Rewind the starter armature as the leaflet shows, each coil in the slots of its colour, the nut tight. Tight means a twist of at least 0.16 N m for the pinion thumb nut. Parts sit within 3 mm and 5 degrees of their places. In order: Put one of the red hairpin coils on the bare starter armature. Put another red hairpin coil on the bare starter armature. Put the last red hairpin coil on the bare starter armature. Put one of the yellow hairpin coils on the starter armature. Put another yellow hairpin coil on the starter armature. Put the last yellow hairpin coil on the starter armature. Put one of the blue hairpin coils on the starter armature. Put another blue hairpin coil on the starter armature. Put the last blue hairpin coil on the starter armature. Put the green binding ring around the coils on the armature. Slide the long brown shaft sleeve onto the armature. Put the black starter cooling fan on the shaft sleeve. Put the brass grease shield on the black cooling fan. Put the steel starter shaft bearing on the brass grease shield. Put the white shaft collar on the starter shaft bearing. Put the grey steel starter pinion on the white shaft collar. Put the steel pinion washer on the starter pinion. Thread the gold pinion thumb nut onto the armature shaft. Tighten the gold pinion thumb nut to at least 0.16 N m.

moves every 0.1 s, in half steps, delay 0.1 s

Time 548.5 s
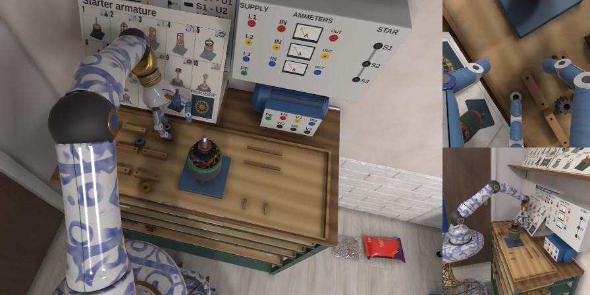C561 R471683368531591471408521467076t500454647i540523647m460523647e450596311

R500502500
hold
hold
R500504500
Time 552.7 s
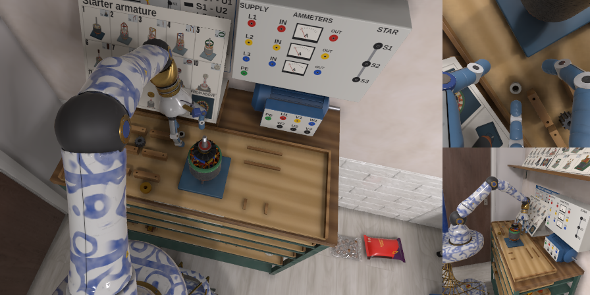C561 R479684365516598485405511469069t500457645i537521645m463521645e459586302

R489534511523500525500t500512488i489494488m510494488
R493532504517500518500t500511492i490494492m509495492
R496526501512500513500i490495497m509495497
R500518500506500509500i495497499m508495499
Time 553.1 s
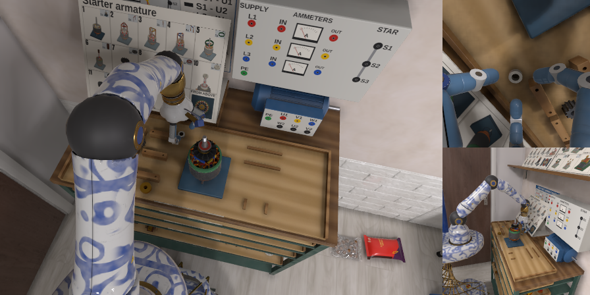C561 R476690367502600498405502470040t500472633i524514633m476514633e465584300

Rt500502500i495497500m505497500
Rt500505500
R500500500t500497500i497498499m503499499
Rt500501498i495497497m505497497
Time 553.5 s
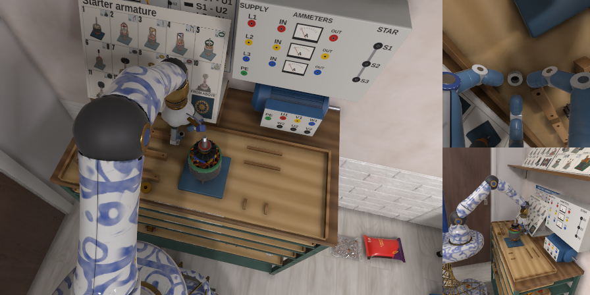C561 R476691367501600499405500470030t500475633i519511633m480511633e466585300

R500502500t500501499i499500499m501500499
R498508501502500501500t500505499i498499499m502499499
R499516502t500506498i496498498m504498498
R499520504t500502501i502501502m498501502
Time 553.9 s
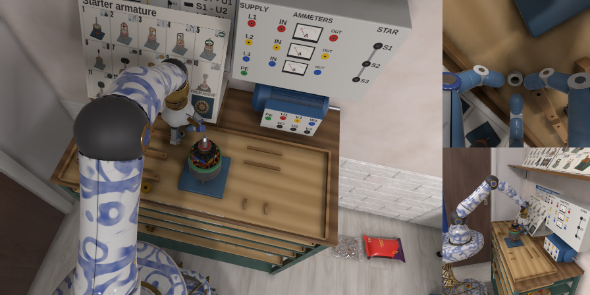C561 R476693367500600500405500470025t500477632i517510631m483510631e466585301

R499520504t500500501i503502502m497502502
R498516501i504502502m496502502
R500510500
R500504500
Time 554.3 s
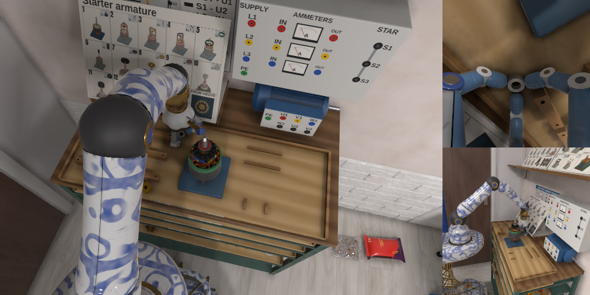C561 R476697368500600500405500470027t500478632i519511632m481511633e466587302

hold
Rt500503500i498499500m502499500
Rt500505500i496498500m504498500
Rt500505500
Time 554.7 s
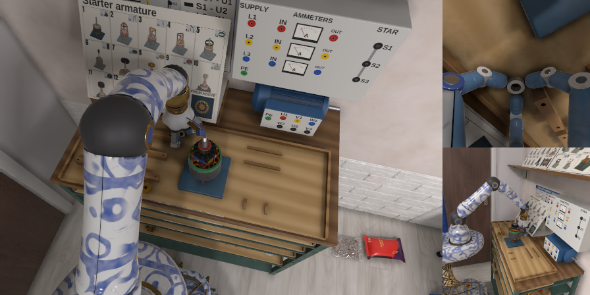C561 R476697368500600500405500470024t500481632i517510633m483510633e466587303

Rt500504500i496497500m504497500
Rt500504500i496497500m504497500
Rt500499499i499499499m501499499
R500500500500502500500t500501498i496498497m504498497
Rt500503497i494497495m506497495
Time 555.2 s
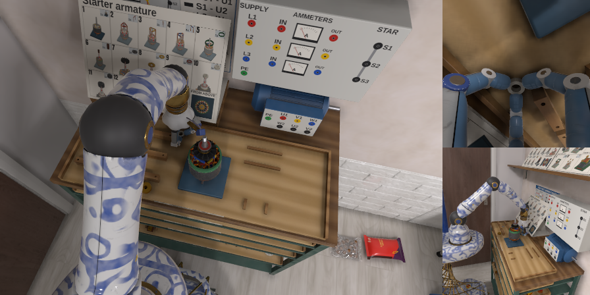C561 R476697368500600500404500471018t500483632i515508632m485508632e466587303

Rt500505497i493497495m507496495
Ri494497496m506497496
hold
hold
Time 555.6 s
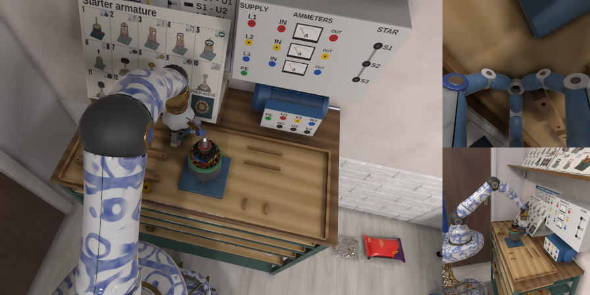C561 R476697368500600500404500471016t500484631i514508631m486508632e466587303

R500480500
R501456498
R503428495
R504406493
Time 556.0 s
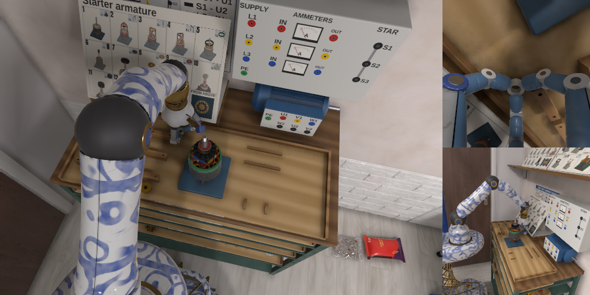C561 R476688368500600501404500471016t500484631i514508631m486508632e466583299

R509392487
R513386480
R519386470
R524390458
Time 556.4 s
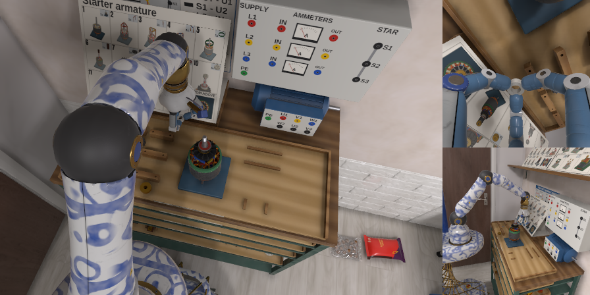C561 R479665364500600501404500471016t500484631i514508631m486508632e465575288

R531398446498498501500
R537406438
R543416428
R547428421
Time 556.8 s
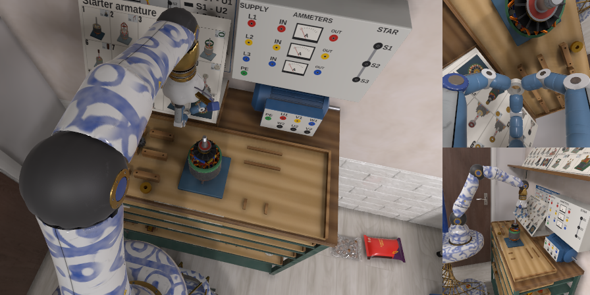C561 R486645351500600501405500470016t500484631i514508631m486508632e465567273

R549450419
R544472424
R531500446
R517518471
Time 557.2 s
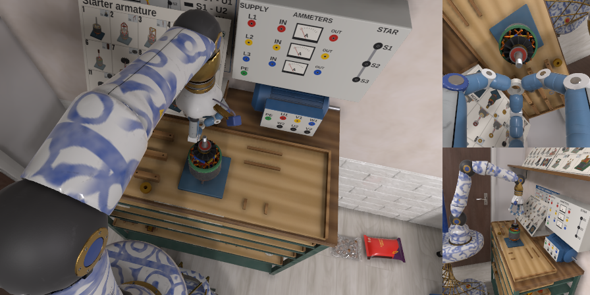C561 R494639336500600501405500470016t500484631i514508631m486508632e464564261

R510518489
R503508497
hold
hold
